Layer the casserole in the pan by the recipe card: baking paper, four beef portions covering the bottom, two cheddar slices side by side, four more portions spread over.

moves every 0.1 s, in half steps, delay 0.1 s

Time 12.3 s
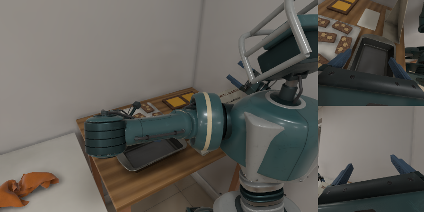C532 R589588473423454545561472574110e645670401 L498644426563562547560500420110e475574335

L555510566499504502460
L562512575499504502460
L568514577499504502460
L571514576500504500460
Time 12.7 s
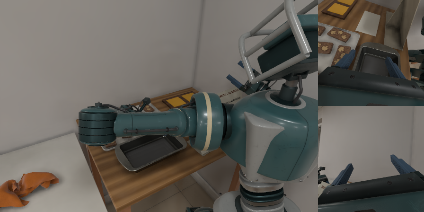C532 R589588473423454545561472574110e645670401 L509646439564563545557500418083e466576349

L575514575500504500460
L576514574500502500460
L576516572500502500466
L578516572500502500500
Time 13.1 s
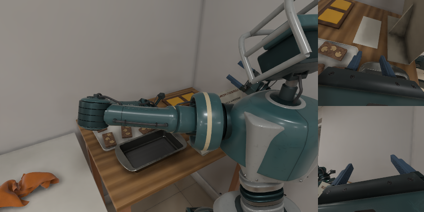C532 R589588473423454545561472574110e645670401 L525650455565563542555500417047e458583370

L579518570500502500500
L580518569500502500500
L575518565499502502500e522594588
L566516559499502502500
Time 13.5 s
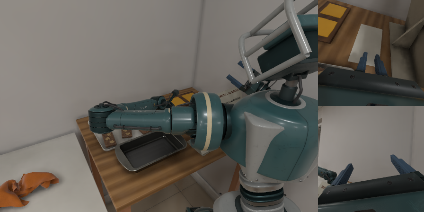C532 R589588473423455545561472574110e645671401 L541653469565564541553499416022e458604390

L552512546
L535510532
L517504517
hold
